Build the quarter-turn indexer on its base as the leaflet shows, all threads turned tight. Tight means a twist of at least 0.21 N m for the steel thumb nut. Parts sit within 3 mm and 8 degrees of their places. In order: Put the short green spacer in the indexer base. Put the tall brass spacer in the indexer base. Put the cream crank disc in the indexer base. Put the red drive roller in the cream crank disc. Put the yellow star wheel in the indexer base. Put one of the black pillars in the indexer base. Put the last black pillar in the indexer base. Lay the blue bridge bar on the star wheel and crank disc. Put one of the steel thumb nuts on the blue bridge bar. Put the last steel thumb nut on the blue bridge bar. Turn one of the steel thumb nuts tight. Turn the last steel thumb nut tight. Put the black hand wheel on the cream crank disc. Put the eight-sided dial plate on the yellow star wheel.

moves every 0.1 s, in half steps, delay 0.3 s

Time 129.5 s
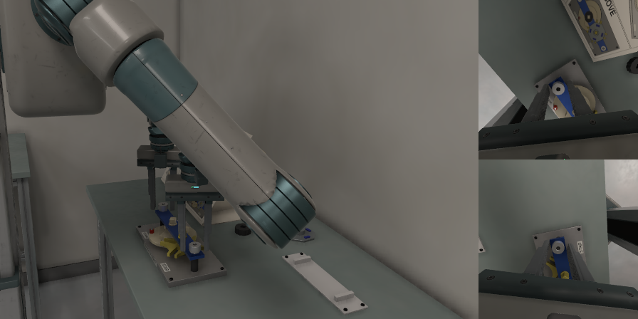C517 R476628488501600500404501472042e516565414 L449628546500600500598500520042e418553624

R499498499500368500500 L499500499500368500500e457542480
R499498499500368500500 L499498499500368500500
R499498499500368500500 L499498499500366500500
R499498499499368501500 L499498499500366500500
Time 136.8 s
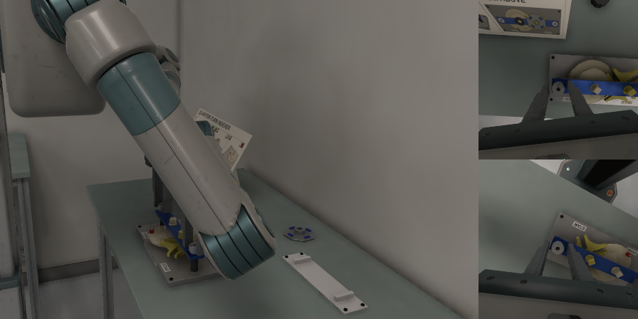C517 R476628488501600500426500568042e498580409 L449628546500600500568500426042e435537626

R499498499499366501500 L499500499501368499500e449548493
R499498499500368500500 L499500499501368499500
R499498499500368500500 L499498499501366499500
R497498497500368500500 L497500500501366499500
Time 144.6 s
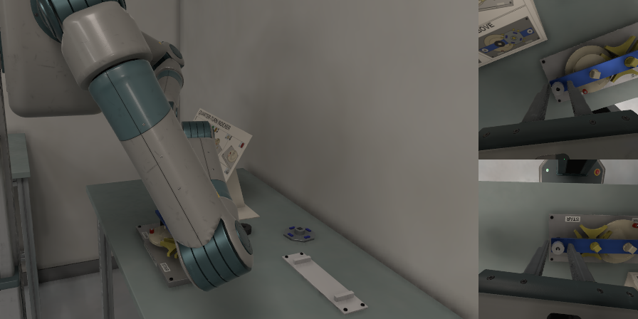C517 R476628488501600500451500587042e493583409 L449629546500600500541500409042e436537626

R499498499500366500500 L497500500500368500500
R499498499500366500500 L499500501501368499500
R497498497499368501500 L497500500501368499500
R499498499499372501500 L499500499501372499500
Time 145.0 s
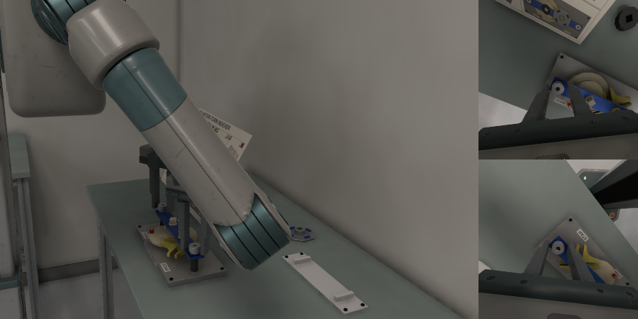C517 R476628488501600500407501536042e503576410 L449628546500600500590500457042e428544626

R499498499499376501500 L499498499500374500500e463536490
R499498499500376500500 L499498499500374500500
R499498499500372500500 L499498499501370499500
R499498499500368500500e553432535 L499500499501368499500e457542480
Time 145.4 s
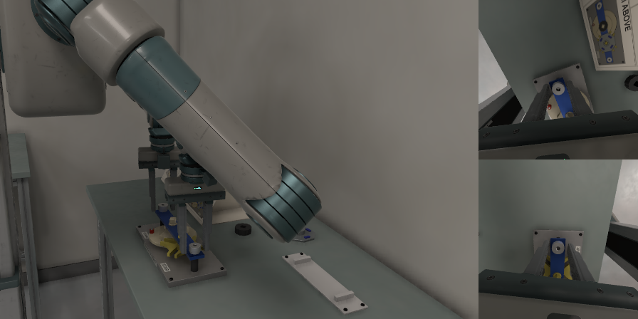C517 R476628488500600500413500452042e517564415 L449629546500600500591500541042e417555624

R499498499499368501500 L499500499501368499500
R499498499499368501500 L499500499500368500500
R499498499499368501500 L497500500500368500500
R499498499500366500500 L497498500500366500500
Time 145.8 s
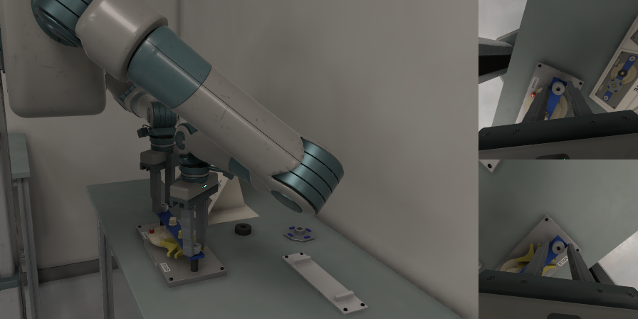C517 R476628488501600500462500407042e523556419 L449629546500600500545500589042e411560622

R499498499500366500500 L499498499501366499500e454548463
R497498497500366500500 L499498499501366499500
R499498499499368501500 L499500499501368499500
R500498497499368501500 L499500499501368499500
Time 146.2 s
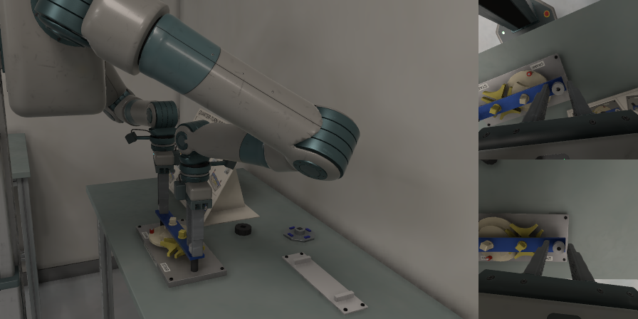C517 R476628488501600500548500412042e532542429 L449629546499600500459500591042e401570615

R499498499499368501500 L499500499501368499500e455550446
R499498499500366500500 L497498497501366499500
R499498499500374500500 L497498500501374499500
R500498497499410501500 L497498497500410500500
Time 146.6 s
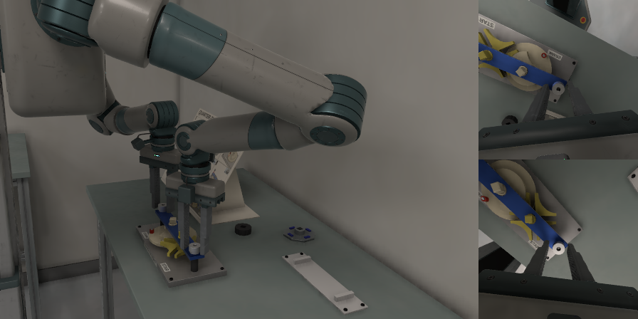C517 R476628488501600500593500463042e536533436 L449629546500600500410500544042e395577609

L499500499
hold
hold
L499498499501500499500
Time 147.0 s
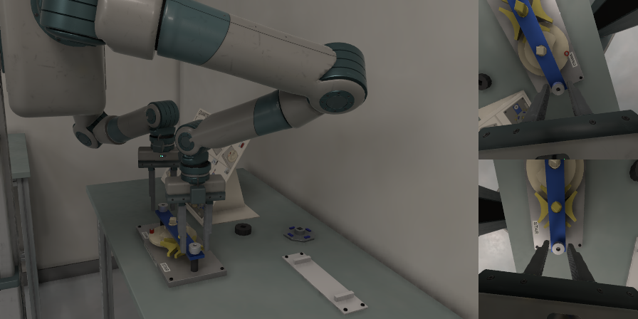C517 R476628488500600500596500528042e539521448 L449629546500600499402500480042e387585599

hold
hold
hold
R496500498501500499460 L499498499500500500460
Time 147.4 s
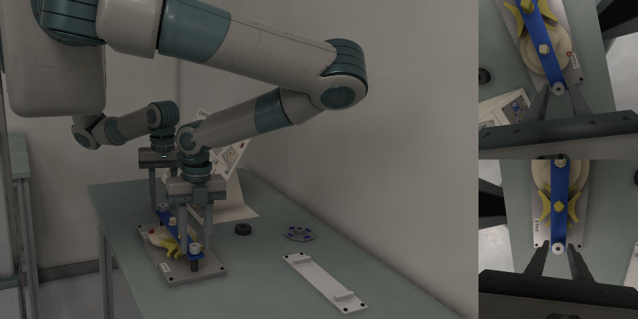C517 R476628488500600500595500531042e539520449 L449629546500600500403500476042e386586597

R499500499501500499460 L499500499500500500460
R499498499500500500469 L499500499500500500472
hold
hold
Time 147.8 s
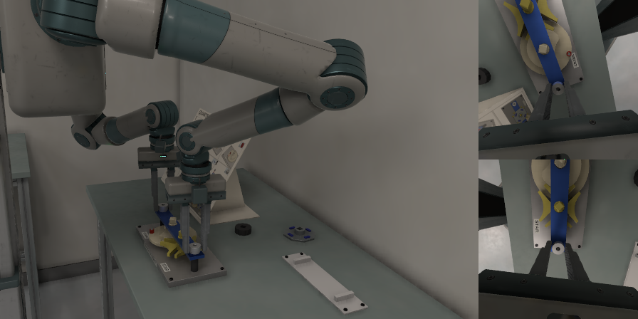C517 R476628488500600500595500531026e539520449 L449629546500600500403500476027e386586597

hold
R499498499500544500500e495550445 L499500499500544500500e523480530
R499498499500588500500 L500500497500588500500
R499498499500620500500 L500500497500620500500
R497500497500630500500 L500500497500630500500
R497500497501634499500e472576427 L497500497500634500500e553444560
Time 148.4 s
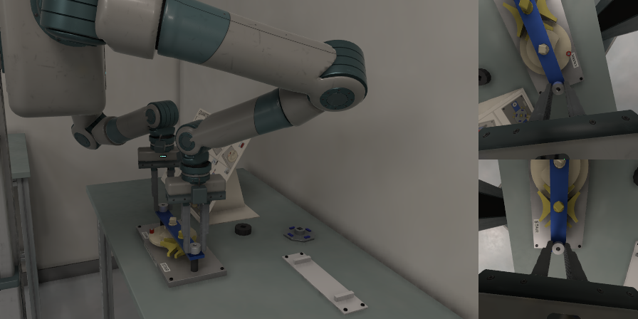C517 R476628488500600500597500526026e539522447 L449629546500600500402500482027e387585598

R496500498501634499500 L497500497500634500500
R496500498501634499500 L497500497500636500500
R496500498501634499500 L497500497501634501500
R496500498501634501500 L499500499501634501500
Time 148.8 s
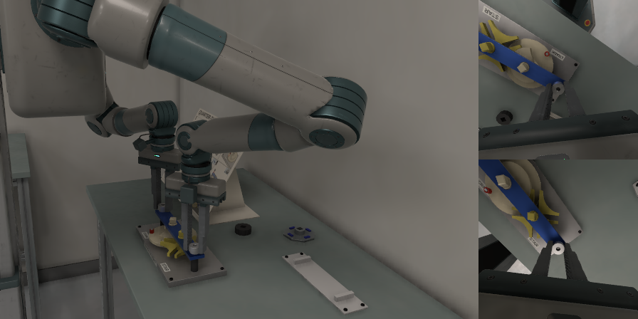C517 R476628488500600500584500446026e534539431 L449629546500600500420500560027e397574612

R496500498501634501500 L499500499500632500500e554450534
R496500498501632501500e463554461 L499500499500630500500
R496500498503628500500 L499500499500626500500
R497500500501628499500 L499500499500626500500
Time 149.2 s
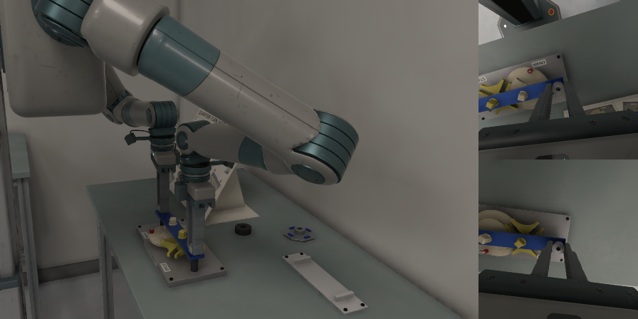C517 R476628488500600500521500402026e528550422 L449629546500600500488500599027e405566618

R497500500501630499500 L499500499500628500500
R497500500500632500500e451554469 L499500499500630500500e553450519
R497500500503634500500 L499500499500632500500
R497500500501634499500 L499500499500634500500
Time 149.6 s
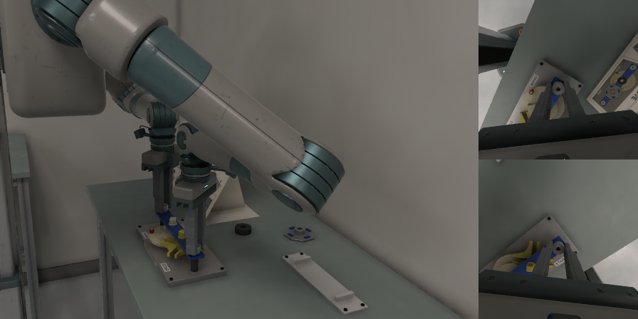C517 R476628488500600500447500415026e521560416 L449629546500600500560500580027e413558623

R497500500501634499500 L499500499500634500500
R497500500501634499500 L499500499500634500500
R497500500501634499500 L499500499500632500500e559444505
R497500500501634499500 L499500499500632500500
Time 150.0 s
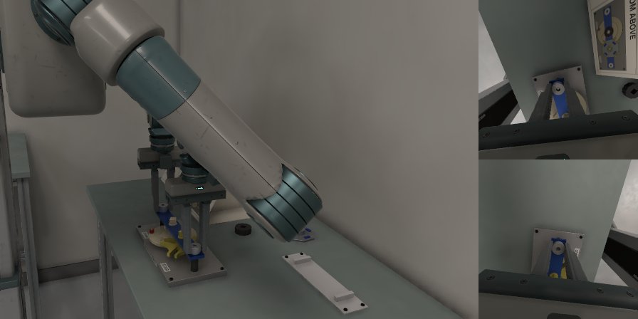C517 R476628488500600500405500468026e514567413 L449629546500600500597500524027e420552625

R497500500501634499500e428554488 L499500499500634500500
R497500500501636499500 L499500499501634499500
R497500500500636500500 L499500499501634499500
R497500500500634500500 L499500499500632500500
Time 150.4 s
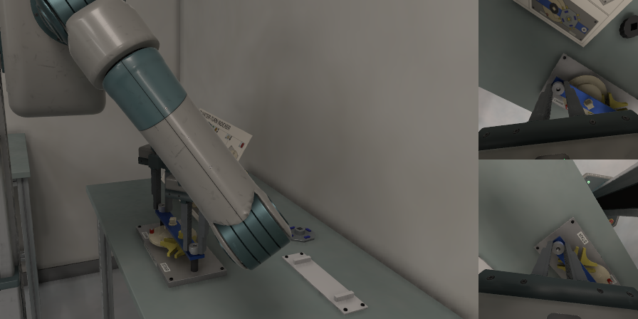C517 R476628488500600500410500545026e502577409 L449629546500600500585500448027e429543626

R499500499500632500500e415548503 L499500499500630500500
R499500499500598500500 L499500499500598500500
R499500499500556500500 L499500499500556500500
hold
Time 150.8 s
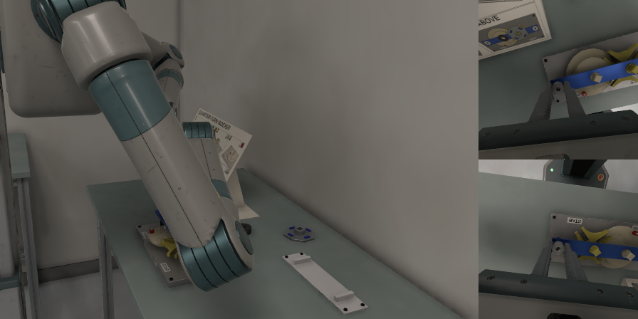C517 R476629488500600500469500595026e488586408 L449629546500600500523500403027e440533625

hold
hold
hold
R499500499500500500516 L499500499500498500515
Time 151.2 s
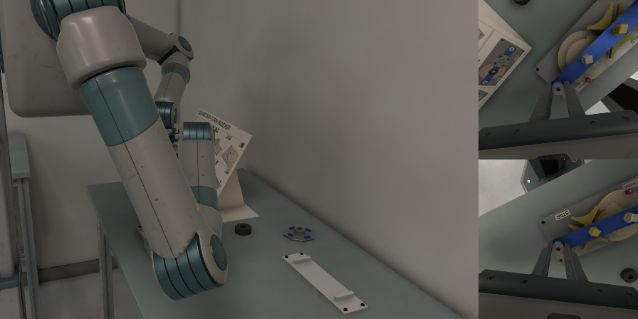C517 R476629488500600500512500599026e480591409 L449629546500600500479500402027e446527623

hold
hold
hold
hold
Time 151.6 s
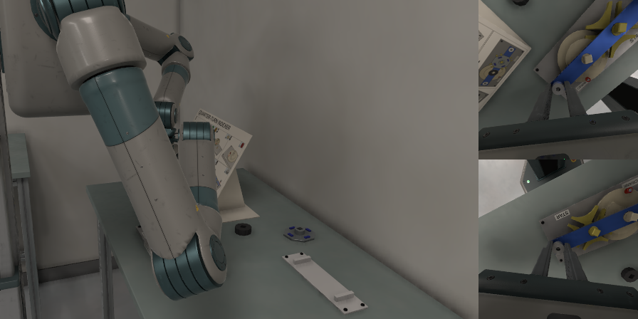C517 R476629488500600500513500599026e480591409 L449629546500600500478500402042e446527623

hold
R499498499501484499500 L499498499500484500500
R499498499501444499500 L499498499500442500500
R499498499500404500500e578458495 L499498499500404500500
R499498499500378500500 L499500499500378500500
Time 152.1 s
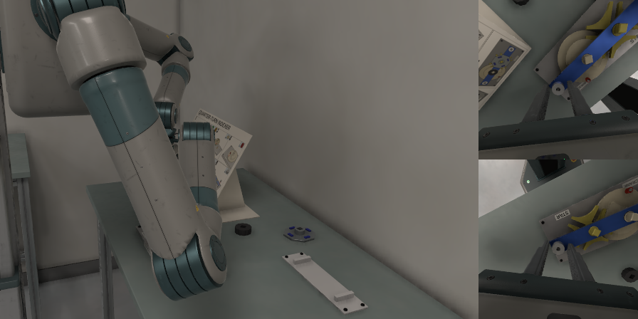C517 R476629488500600500511500599042e480591409 L449629546500600500481500402042e446527623

R499498499499370501500 L500500500501370499500
R499500499499368501500 L499500499501368499500
R499500499499368501500 L497498500501368499500e443554504
R499498499500366500500 L497498500500366500500
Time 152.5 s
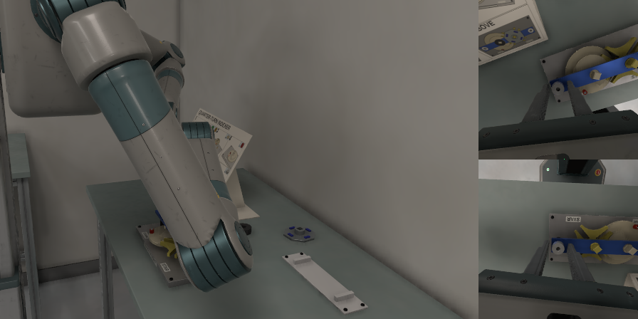C517 R476629488501600500458500591042e490585408 L449629546500600500534500406042e439533625

R499498499501366501500 L497498500500366500500
R497498497500368503500 L499500499500366500500
R499498499499368501500e569436523 L499500499501368499500
R499498499500368500500 L499500499501368499500
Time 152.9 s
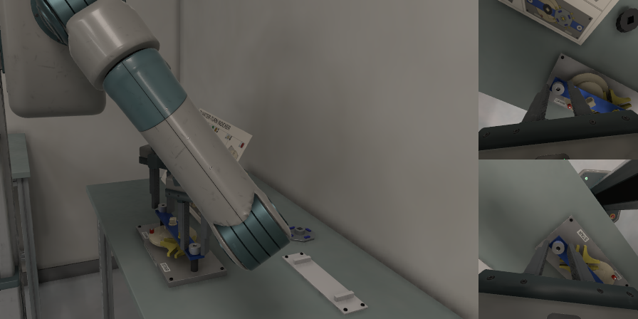C517 R476629488501600500403501524042e507574410 L449629546500600500595500468042e427546626

R499498499500366500500 L499500499501368499500
R499498499500366500500 L497500500501366499500e452546484
R499498499500368500500 L497498500501366499500
R499498499499368501500 L499498499500366500500
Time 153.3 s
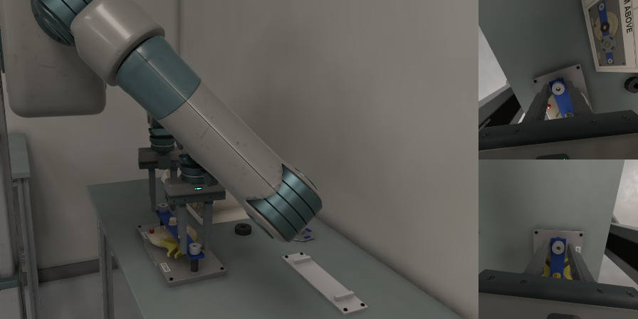C517 R476629488500600500410501457042e515566413 L449629546500600500594500535042e419552624

R499498499499368501500 L499498499500368500500
R499498499500366500500 L499500499500368500500
R499498499500366500500 L499500499501368499500
R497498497500366500500 L499500499501366499500e454546466
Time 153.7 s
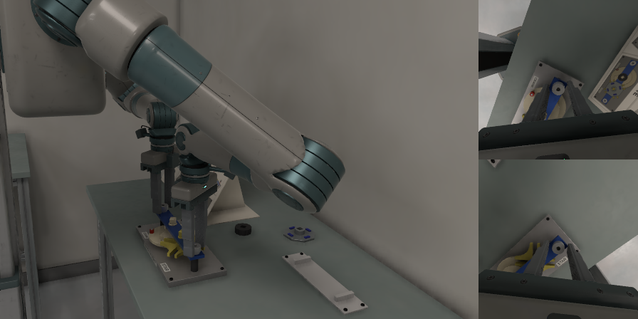C517 R476629488500600500477500403042e526553421 L449629546500600500531500595042e409563620

R499498499500368500500 L499498499501366499500
R499498499499368501500 L499498499501366499500
R499500499499368501500 L499500499501368499500
R499498499499368501500 L497500500500368500500e453548451
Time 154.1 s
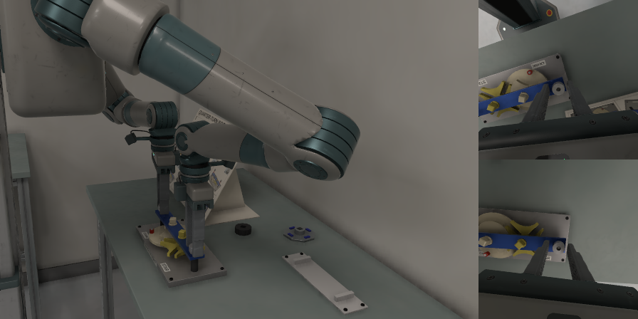C517 R476629488501600500545500411042e531545426 L449629546500600500463500593042e402569616

R499498499500366500500 L499500499501368499500
R499498499500366500500 L499498499501366499500
R499498499500384500500 L499498499501382499500e459544439
R499498496500424500500 L497498500501424499500
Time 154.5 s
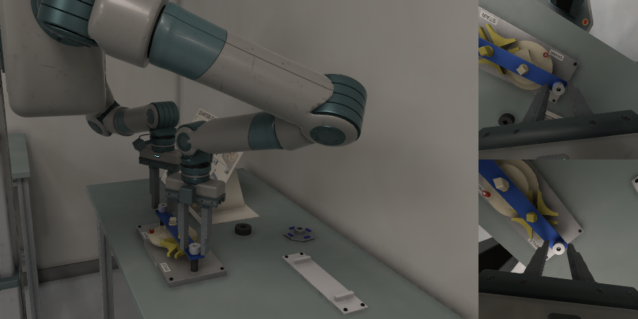C517 R476629488500600500595500469042e536533436 L449629546499600500408500539042e394578608

L497500500501464499500
L499500499
hold
hold
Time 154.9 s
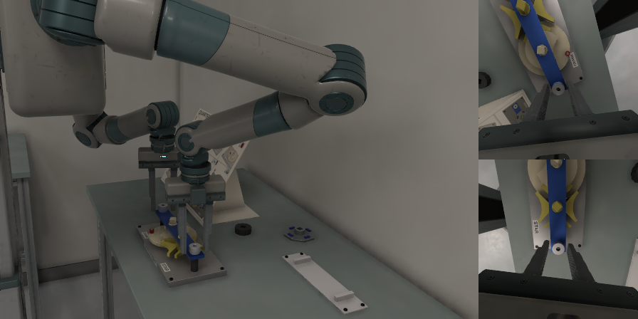C517 R476629488500600501595500531042e539521448 L449629546500600500403500477042e386585598

R499498499500500500460 L499498499500500500460
R497498500500500500460 L499498499500500500460
R497498500500500500472 L499498499500500500463
hold
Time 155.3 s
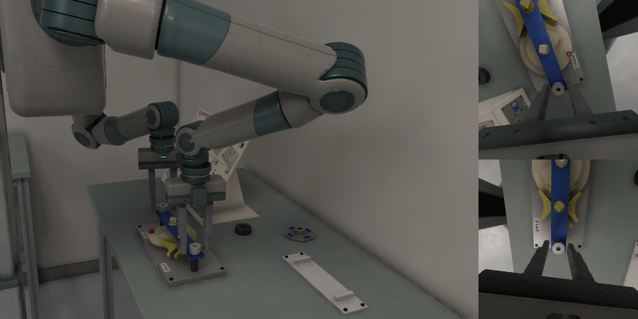C517 R476629488500600500595500532028e539521448 L449629546500600500403500476037e386586598

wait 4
R497498500500544500500e494544453 L499498499500544500500
R497498500500588500500 L499498499500590500500
R497500500500622500500 L499498499500622500500
R497500500501632501500e477580420 L499498499500630500500
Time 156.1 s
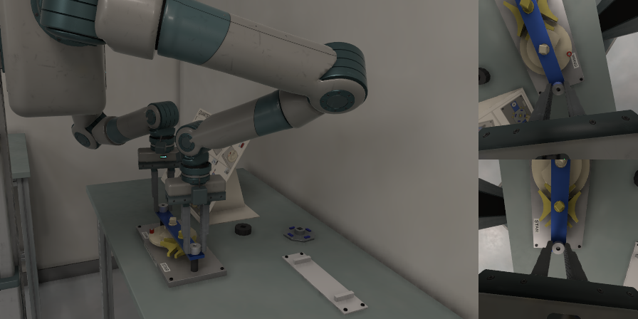C517 R476629488500600500596500526027e538523446 L449629546500600500402500482027e387585599

R497500500501634501500 L499498499500632500500
R497500500503634500500 L499498499500634500500e555446555
R497500500503634500500 L499498499500634500500
R497500500503636500500 L499498499500634500500
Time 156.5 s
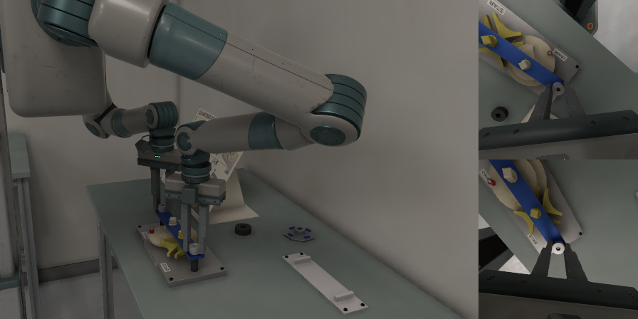C517 R476629488500600499593500464027e536533437 L449629546500600500410500544027e392579607

R497500500501636501500 L499498499500634500500
R497500500501636501500 L499498499500632500500e554448534
R499500499500632500500e464550462 L499498499500628500500
R499500499500628500500 L499498499500626500500
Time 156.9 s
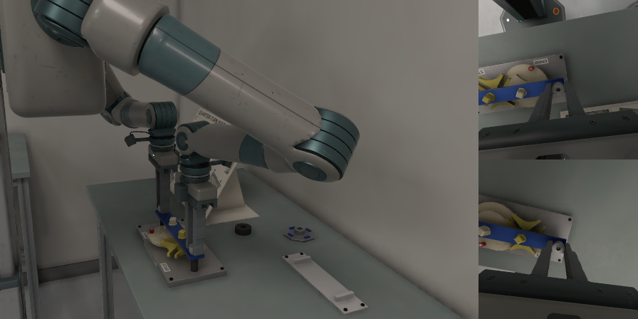C517 R476629488500600500540500408027e531545426 L449629546500600500469500595027e401570615

R499500499501626499500 L499498499500626500500
R499500499501628499500 L499498499500628500500
R499500499501632499500 L499498499500632500500
R499500499500634500500 L499498499500632500500e556450516
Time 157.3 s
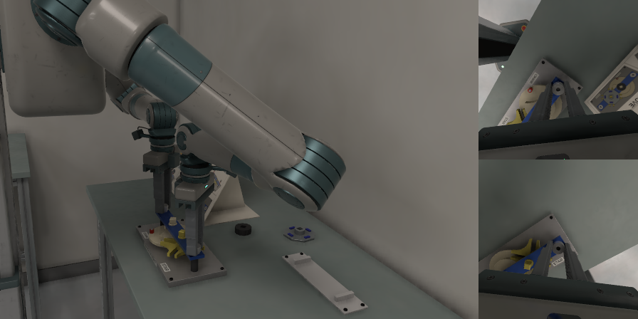C517 R476629488500600500464500407027e524555419 L449629546500600500543500590027e409562621

R499500499500634500500 L499498499500634500500
R499500499500634500500e444554476 L499498499501634499500
R499500499501634499500 L499498499501634499500
R499500499501634499500 L499498499501632499500
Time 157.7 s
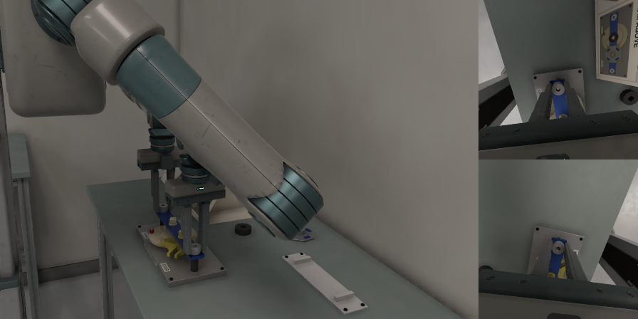C517 R476629488500600500405500468027e513568413 L449629546500600500597500524027e420552625

R499500499501632499500 L499498499500632500500
R499500499500632500500 L499498499500634500500e565440499
R497500500500634500500 L499498499500634500500
R497500500500634500500 L499498499500634500500
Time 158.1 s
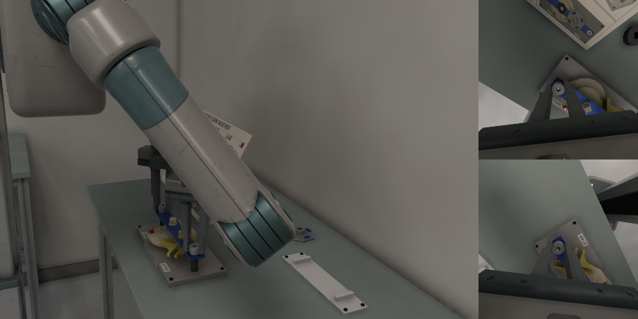C517 R476629488500600500407500536027e505575410 L449629546500600500590500456027e427545626

R497500500500634500500e414550499 L499498499500632500500
R497500500501630499500 L499498499500630500500
R496500498501598499500e442530503 L499498499500598500500
R496500498500556500500 L499498499500556500500
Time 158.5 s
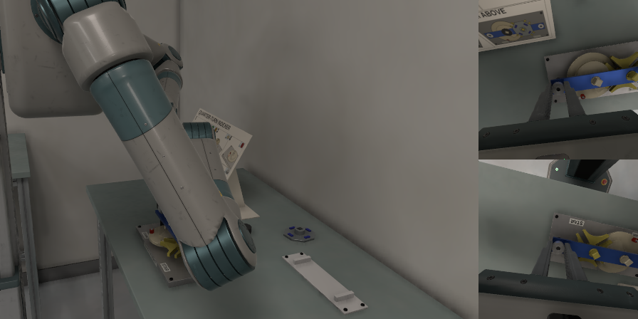C517 R476629488500600500470500595027e487587408 L449629546500600500523500403027e440533625

R499500499 L499498499
hold
R499500499500502500500
hold
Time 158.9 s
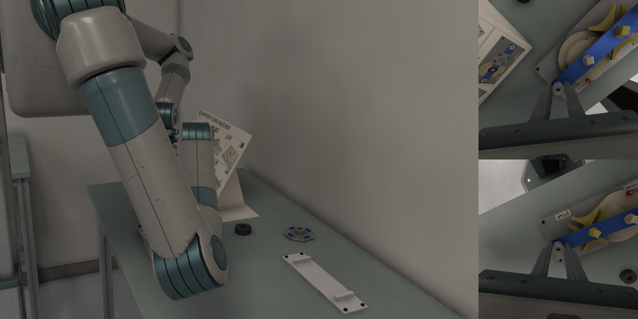C517 R476629488500600500512500599027e480591409 L449629546500600500481500402027e446527623

R499500499501512499500e499500499
R499500499500540500500e499500499
R499500499500558500500e500500500
R499500499500546500500
hold
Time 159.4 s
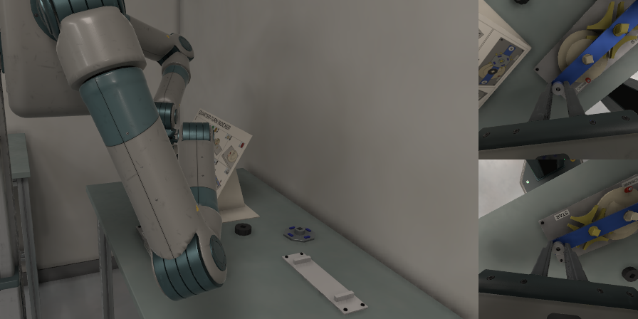C517 R476629488500600500516500599027e480591409 L449629546500600500480500402026e447527623

hold
R500500497500506500500
hold
R500500497500504500519 L499498499500502500540
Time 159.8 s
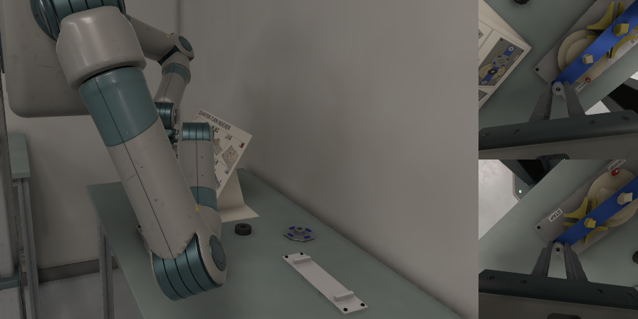C517 R476629488500600500538500593027e480591409 L449629546500600500480500402026e447527623

hold
hold
hold
hold
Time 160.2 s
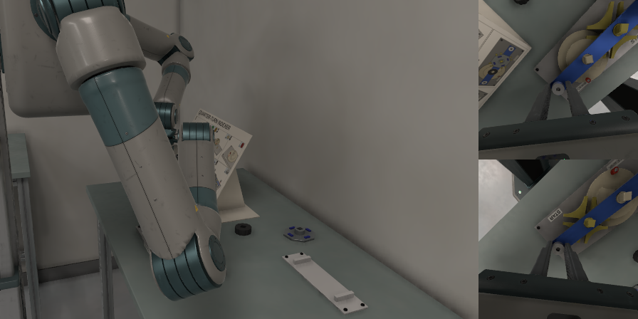C517 R476629488500600500539500592046e479591409 L449629546500600500479500402065e447527623

hold
R497496500 L499498499
R499480501e542480504 L510490493500498497500e499504499
R500458500e583458509 L523480487502494496500e494514500
R509438489500496500500e607440506 L543478476500484489500e497524491
R516428476500492500500e608432497 L562482469502474482500
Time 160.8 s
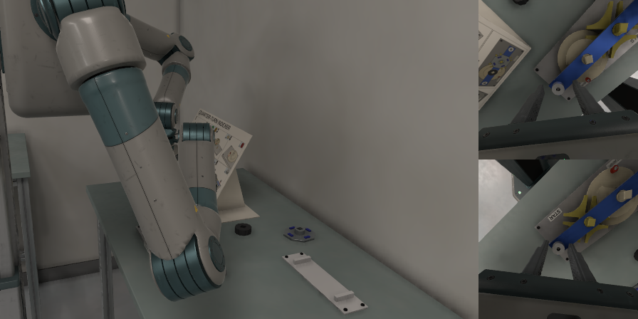C517 R476629488500600500540500592046e479591409 L449629546500600500479500402066e447527623

R521438467500480500500e600426483 L580490466502466476500
R522458462499468501500e591422472 L592492466504462472500
R527474458499458501500e583416457 L597496472502462470500
R532482453499456501500e577410447 L600498480504462469500
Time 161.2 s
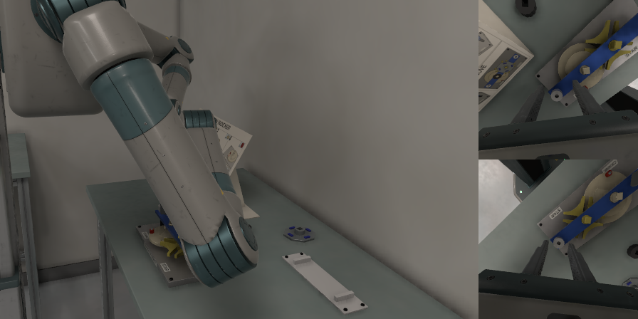C517 R478619486501600500537499593046e498580409 L457626542507600501489502401066e448531620

R537484449500454503500e570404437 L601502493504462469500
R538486447500454503500e561402434 L602506503505460470500
R540484446499454501500e546412432 L600510516507460469500
R540484446500454500500e529420432 L600512527507460469500
